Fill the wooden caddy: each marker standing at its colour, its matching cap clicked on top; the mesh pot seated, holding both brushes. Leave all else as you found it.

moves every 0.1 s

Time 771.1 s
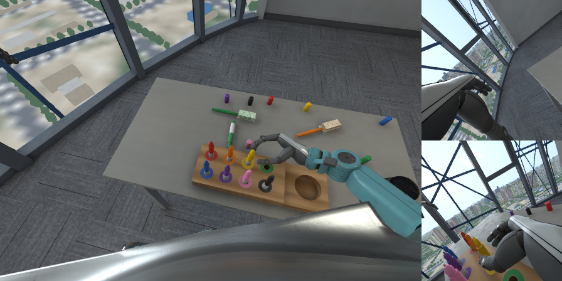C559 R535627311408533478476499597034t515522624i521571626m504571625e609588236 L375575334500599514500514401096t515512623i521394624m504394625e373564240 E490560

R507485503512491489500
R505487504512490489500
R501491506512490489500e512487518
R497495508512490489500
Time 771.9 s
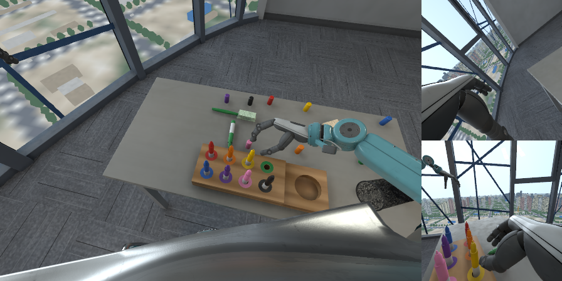C559 R534623317432569473447480582034t515522624i521571626m504572625e615581250 L375575334500599514500514401096t515512623i521394624m504394625e373564240 E490560

R490505511511490488500
R490505511511491489500
R489504511512491489500
R489504511512491489500
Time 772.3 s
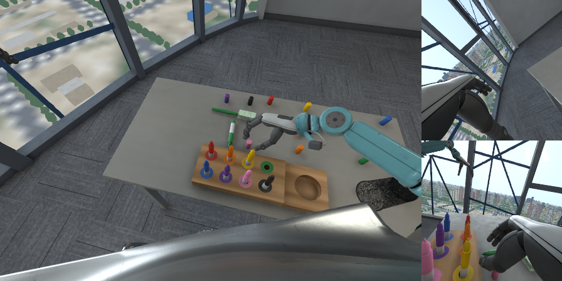C559 R530626322449583478432477570034t515522624i521571626m504572625e612582259 L375575334500599514500514401096t515512623i521394624m504394625e373564240 E490560

R489504510512491489500
R489505510512491489500
R489505510512490488500
R489505510512490488500
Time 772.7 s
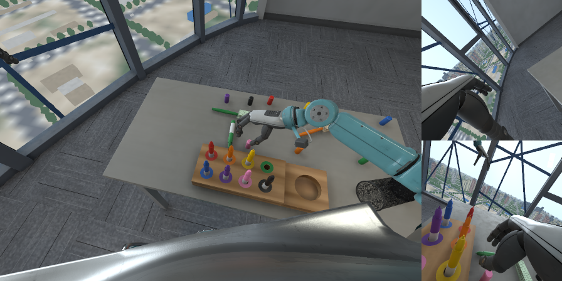C559 R526629326466593488420479556034t515522624i521571626m504572625e608583266 L375575334500599514500514401096t515512623i521394624m504394625e373564240 E490560

R489505511512491489500
R489505510512491489500
R489505510512491489500
R489505510512490489500
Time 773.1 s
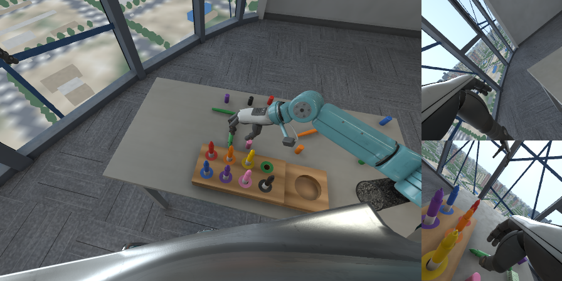C559 R522631331483599501410484540034t515522624i521571626m504572625e603585272 L375575334500599514500514401096t515512623i521394624m504394625e373564240 E490560

R489506510512490489500
R489506509512491489500
R490506509512491489500
R491506508511492490500
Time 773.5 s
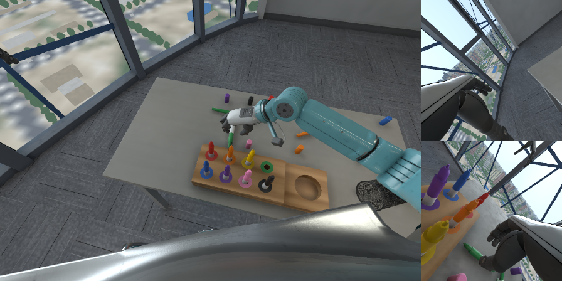C559 R519634336499598517403494525034t515522624i521571626m504572625e597586277 L375575334500599514500514401096t515512623i521394624m504394625e373564240 E490560

R493509506508494493500
R496513503504496495500
R498509502502498498500
hold
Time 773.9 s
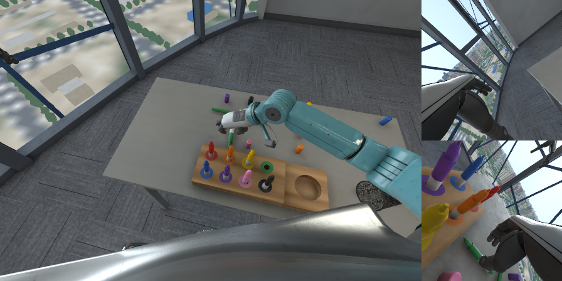C559 R517638338505597525402500518034t515522624i521571626m504572625e593587279 L375575334500599514500514401096t515512623i521394624m504394625e373564240 E490560

hold
hold
hold
R500508500
R501516500
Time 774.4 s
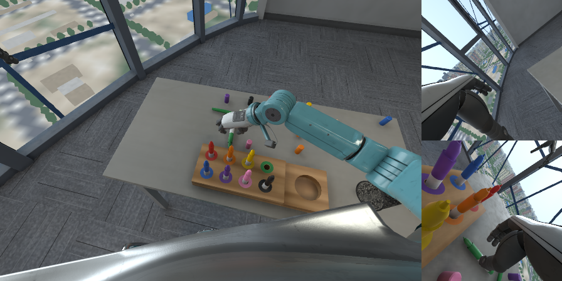C559 R517639339505597525402500519034t515522624i521571626m504572625e593588279 L375575334500599514500514401096t515512623i521394624m504394625e373564240 E490560

R500520500
R500520500t500503500i500497500m500497500
R500515499t500509500i500491500m500491500
R500509499t500512500i500488500m500488500
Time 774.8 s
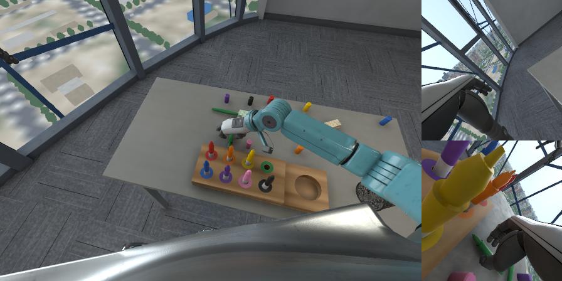C559 R517647338505597525402500519027t515526624i521568626m504568625e592590277 L375575334500599514500514401096t515512623i521394624m504394625e373564240 E490560

R500504500t500503499i500498499m500499499
R500502500t501507498i500495498m500498499
R500501500t500498500i500499500m500499500
Rt500503500i500496500
